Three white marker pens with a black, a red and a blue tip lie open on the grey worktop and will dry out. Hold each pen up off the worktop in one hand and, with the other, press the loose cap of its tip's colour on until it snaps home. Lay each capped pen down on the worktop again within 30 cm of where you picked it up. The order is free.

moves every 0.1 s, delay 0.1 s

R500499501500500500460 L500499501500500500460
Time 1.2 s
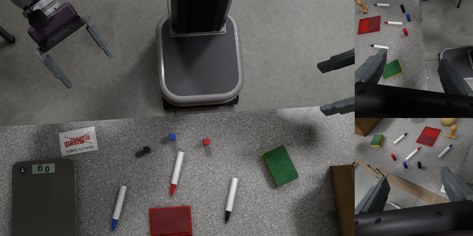C582 R459677301550558435421500439094e439575344 L576678289429569488515531594094e605576323

R501503494500502500460 L495502494500498500460
R502509484501505500466 L486506483500495501460
R502516473502508501500 L476509473500492501500
R502521463502511501500 L468512465500490502500
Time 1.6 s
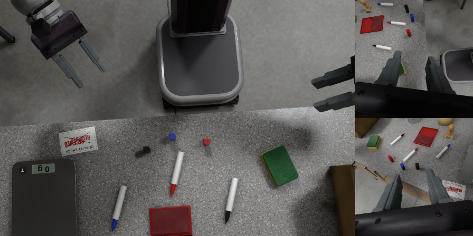C582 R459680296547559434418501443045e439577341 L572679284429569485510531595046e603577321

R503523459502512501500 L463514464501489503500
R503523459502513501500 L461515467501488504500
R504524460502513501500 L459517471501487504500
R504523461502513501500 L459518476502487504500
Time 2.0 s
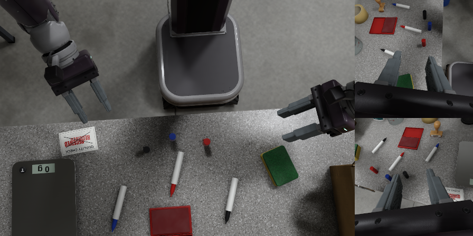C582 R460690278534562429409502458045e443585326 L555686269429566476494528596046e594584311

R503523460502513501500 L456520481503487504500
R503523459502513501500 L455522485503487504500
R503523460502513502500 L454523491504487504500
R504523460502513502500 L454525498505487504500
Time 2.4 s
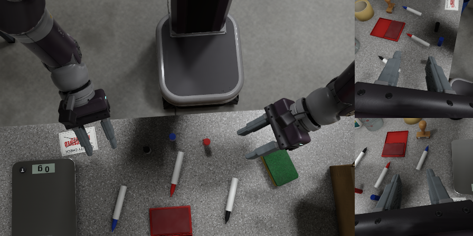C582 R461701260521565427403502475045e452594312 L536696261431564467475522594046e580593304

R504523461502513501500 L456527505505487504500
R504523461502513501500 L459528511506486505500
R504518467502511501500 L467524514505488504500
R503511479501508501500 L479516513504492502500
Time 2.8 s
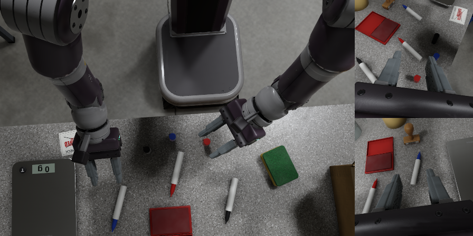C582 R462712242507568427400502493045e462604302 L517708264434564460456511589046e562603302

R502507486501506501500 L487512512503495501500
R502506487501505501500 L489510511502495501500
R502508486501505501500 L489510511502495502500
R501508486500505501500 L488510511503495502500
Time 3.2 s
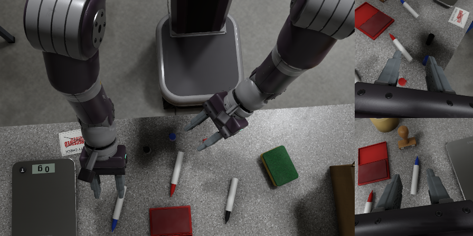C582 R462716235500569428400501501045e466609298 L511713269437564457448506585046e553608303

R502508486500505501500 L488512512504495501500
R503508485501506501500e508515514 L488512515504495501500e481510503
R503505491501505501500 L491509514503496501500
R502500496
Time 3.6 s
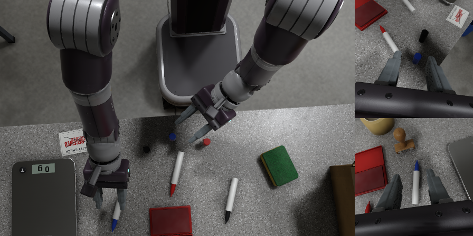C582 R462720228496570429400502507045e470618302 L506718274439566456442501582046e546612305

R502500502
hold
hold
hold
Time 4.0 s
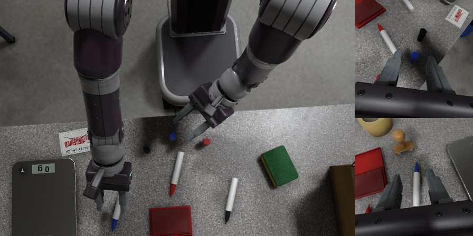C582 R462721228494570429400500509045e474625310 L505720275439566456442500581046e544613305

hold
hold
R502497502 L501498503
R502497502
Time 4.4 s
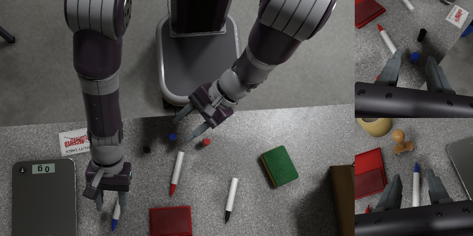C582 R462721227494570429400500509045e474625310 L505720275439566456442500581046e544613305

hold
hold
hold
R501509498500500500494 L496510499500500501494
R501520496500499500500 L492521497
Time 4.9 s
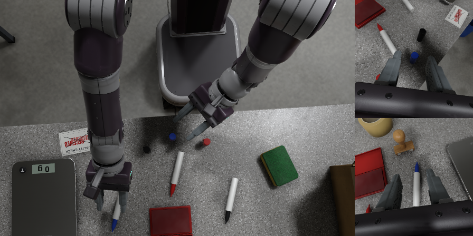C582 R462721227494570429400500509045e474625311 L505720275439566456442500581046e544613306

R502528495 L489527495
R501529494 L489527495
R501525495 L490522496
R501518497 L492515496
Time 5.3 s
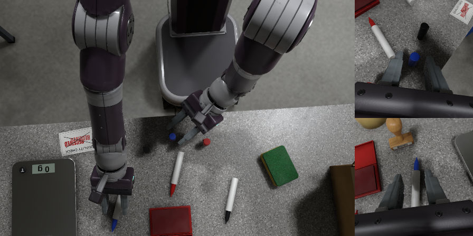C582 R462733224495571429400500508039e473635308 L500731273439566456442499581040e541624305

R502514499 L494512496
R501511499 L495509497
R501506499 L497504498
hold
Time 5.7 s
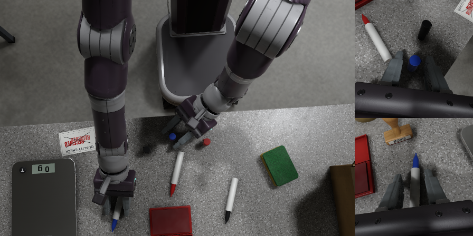C582 R463739223495570429400500508039e473643306 L497736271439566456442499581040e539630305

L501499501
R501498502500500500460 L501499502499500500460
hold
hold
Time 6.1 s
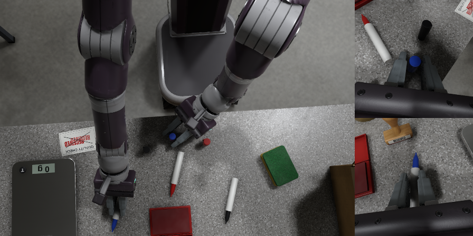C582 R463739223495570429400501508016e473644306 L497737271439565456442500581020e539631305

hold
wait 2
R501489502 L502484501
R501479503e502489510 L504470501501499500500e502486501
R503470504499498500500 L507466499505496502500
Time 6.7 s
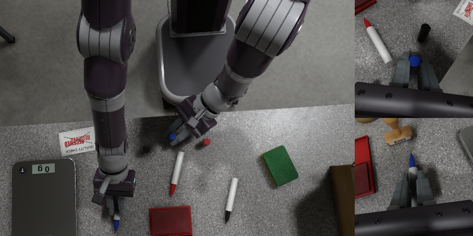C582 R463737223495570429400501508016e473642306 L497732270439565455441500581019e539629305

R505467506499496501500 L510468496509493505500
R509472507498493502500e502483514 L512478492512491507500
R513480508497489503500 L512490489513490508500
R515487508497487504500 L513496487514490508500
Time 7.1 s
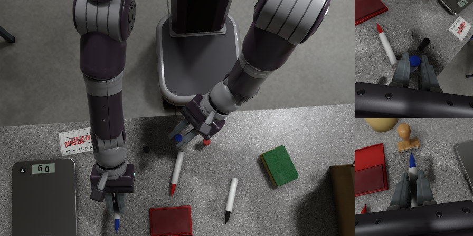C582 R465725226499569427400498500016e474634312 L501722268439567458433484573019e543616305

R516492508497487503500 L512496488513490509500
R516493509496486503500 L512496489513489509500
R515492509496486503500 L512496489513489508500
R516492510497486503500 L513496489513489508500
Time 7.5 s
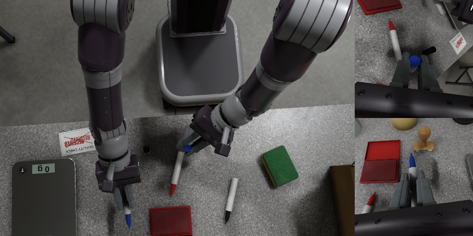C582 R471721229510565425402492481016e474630315 L505721262437567462426462556019e550615302

R516492509497486503500 L512496489513489508500
R516493509496486503500e498493498 L512496488513490508500e507501498
R516493510496486504500 L512495488514490508500
R516492509496487504500 L512495488514489509500
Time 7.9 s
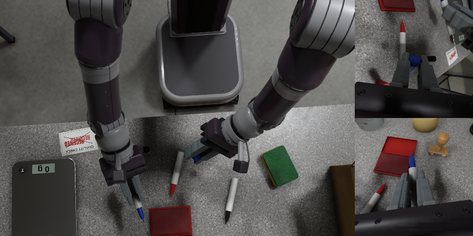C582 R478719233522562425408486462016e473626316 L510719256435567465424445534019e555615299

R516492510497487503500 L512495489513489509500
R515493510497486503500 L512495489513489508500
R515493510497486503500 L512496489513489508500
R515492510496486503500 L512496488513489509500
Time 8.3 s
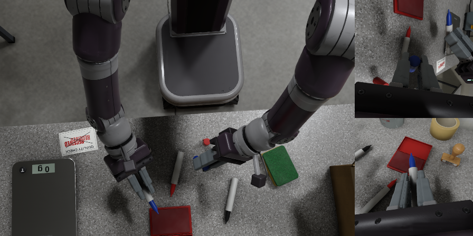C582 R484716236533560427418479446016e473624317 L515718251432566468428431509019e561616297

R516493510497486503500 L512496488513490509500
R515493510497486503500 L511495489513490508500
R515493510496486504500 L512495489514489508500
R515493511496487504500 L511495488514489508500
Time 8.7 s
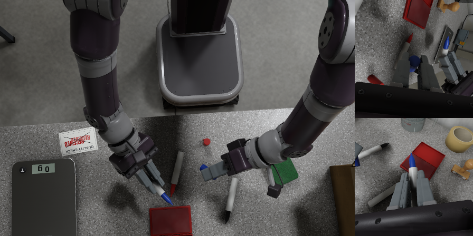C582 R491713240544559432432472432016e473622317 L519716245429564471438423483019e567618295

R515493510497487503500 L512496489513489508500
R515493510497486503500 L512495488513489508500
R515493511497486503500 L511495488513489509500
R514493510497487503500 L509495489513489509500
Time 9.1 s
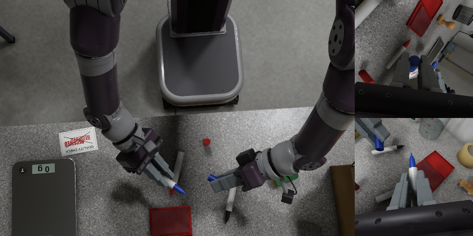C582 R497711244554558439448465422016e473620318 L524715239427562472452423458019e571621294

R513493509497488503500 L506496491513489508500
R511495508497490502500 L495496496510491506500
R508496507498492501500 L486496500508493505500
R504497504499496501500 L489497502
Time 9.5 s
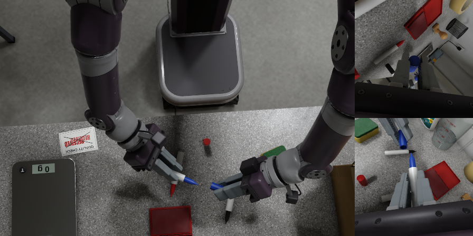C582 R502708247561558446463460416016e474618318 L524713236424559471467428439019e573623293

R501498502 L496498502501499501500
hold
hold
L500495502
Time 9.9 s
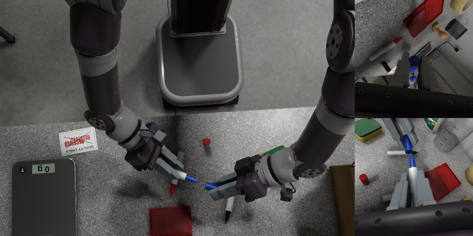C582 R502708248562558447465460415016e474618318 L522713236424558471470429436019e571623293

L498490503
L496488503
L495489504
L493493504
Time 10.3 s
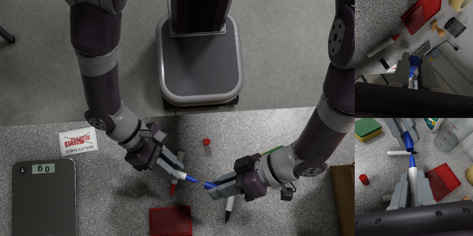C582 R502708248562558447465460415016e474618318 L521709237424558471470429436019e571620294

L491497505
L488500506
L485501506
L484501507
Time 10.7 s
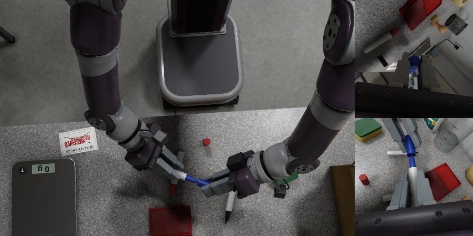C582 R503708248562558447465460415016e474618318 L516709239424558471470429436019e568618295

L485500507
L487500506
L489500505
L491500505
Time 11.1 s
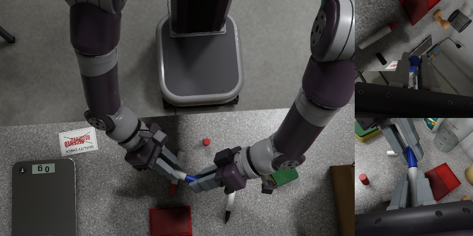C582 R502708248561558447465460415016e474618318 L510709241424558471470429436019e564618295

L491499505
L492500504
hold
hold
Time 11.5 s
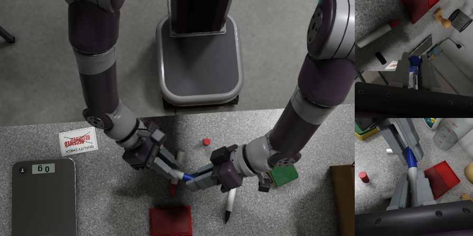C582 R501708248560559447465460416016e474617318 L509709242425559471470429436019e562618296

hold
L500499501
L504499499
L506499499
L506499499
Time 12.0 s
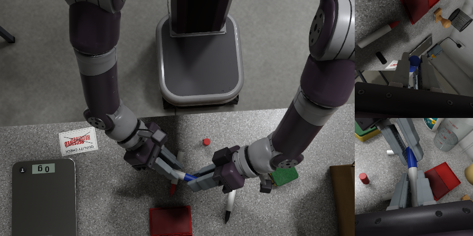C582 R502708248561558447465459415016e474617318 L510709241424558472470429436019e563618296

L504499499500500500500
hold
hold
L502499500500499500527
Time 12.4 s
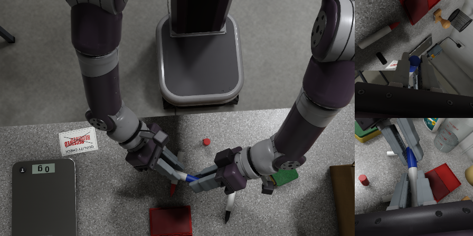C582 R503708247561558447465459415016e474618317 L510709241424558472470429436019e564618295

hold
hold
hold
R499500501 L503498501
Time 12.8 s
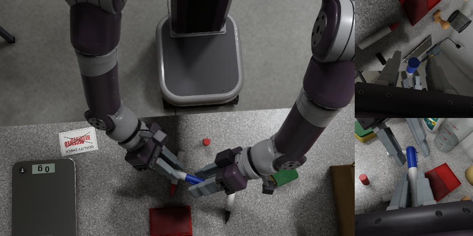C582 R502708248562558447465460415016e474618318 L511709241424558472470429436046e564618295

R491501502501503499500 L514494500
R483503502501506498500 L526491499499501499500
R481505497502510498500 L529493499496503495500
R484506492504514497500 L524499500492505491500
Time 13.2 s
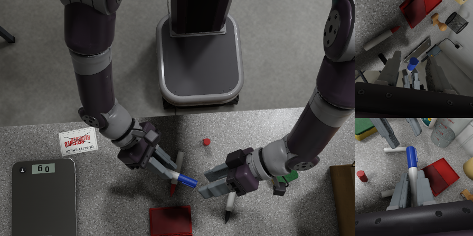C582 R497709248560558444459462417016e472618318 L518707240424559471468429437046e568616295

R485506489504516496500 L516503500490507488500
R484507489504517496500 L511506500489508487500
R484507489504517496500 L507507499489508486500
R484506489504517496500 L507507500489507486500
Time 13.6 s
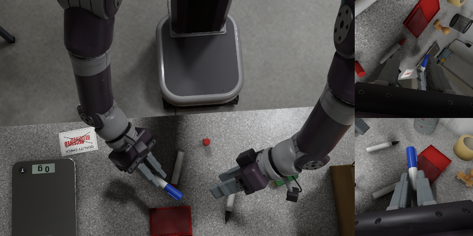C582 R490713243549558435439470427016e471621317 L524709239432567469450427453046e570613296

R485507490504517496500 L507506500489507487500
R485507490504517496500 L508506500489507487500
R484507490504517496500 L508507500489507486500
R484507490504517496500 L508507500489507486500
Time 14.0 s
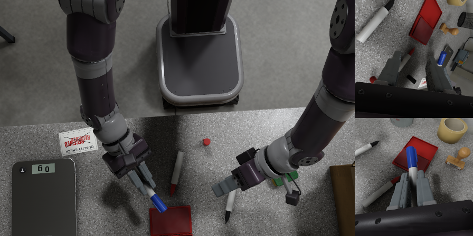C582 R484716238536560428421479442016e471623317 L528712238442573464432433471046e568612296

R484507490504517496500 L507506499488507487500
R484507491504517496500 L507506500488508487500
R485507491504517497500 L508506500489508486500
R485507491504517497500 L508505499489507486500
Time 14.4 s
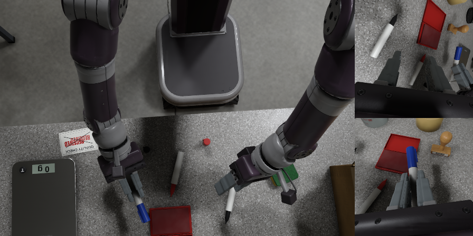C582 R476720233522562425408487462016e472626315 L530715238452577457418444491046e566612297

R485507490504517496500 L508505499489507487500
R484506490504517496500 L507505499489507487500
R484507491504517496500 L507505499488507486500
R485507492504516496500 L508505499488508486500
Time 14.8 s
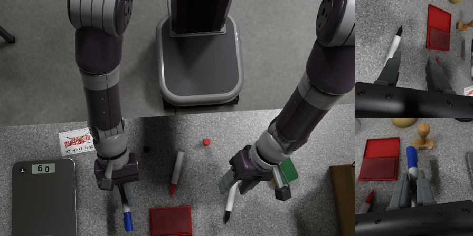C582 R469724229507566425401495486016e473630314 L533718237462577449408461509046e564613299

R486511492504516496500 L508505499488508487500
R488514492503514497500 L507504499489507487500
R493513495502509499500 L506503499492505490500
R497510498 L504501499494503493500
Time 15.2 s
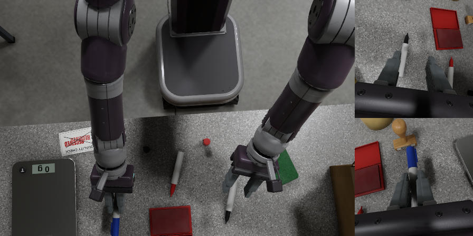C582 R463730225495570429400500507016e474636312 L536720236470574440405481524046e562616301

R500509499 L503501499495503495500
R501509500 L503501500496503495500
R501510500 L503501501496502495500
R500510499 L503501501495503495500
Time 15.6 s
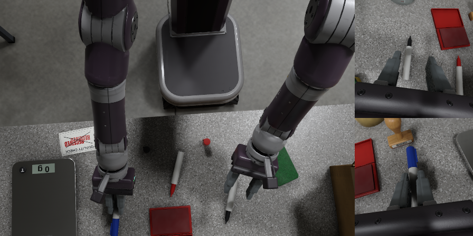C582 R463734224494570429400500508016e474641311 L537721235473572436405490530046e562618302

R500512501 L504501501494503493500
R501509501 L504500502495502494500
R501503502500500500520e500508502
L501500502
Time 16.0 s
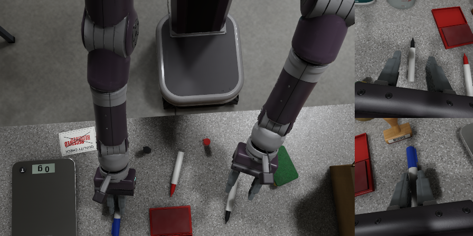C582 R463739224494570429400500508016e474646310 L539722235475570433406500534046e564627315

hold
hold
hold
hold
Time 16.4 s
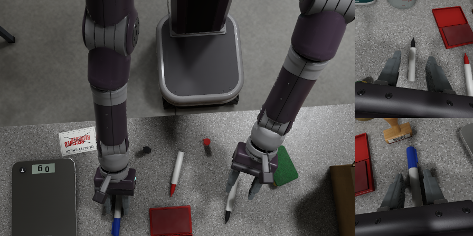C582 R463739224494570429400500508036e474647311 L539722235476570432406500534046e565629317

R501496502500500500510
R501485505 Le501505504
R501472510
R503464517499499500500
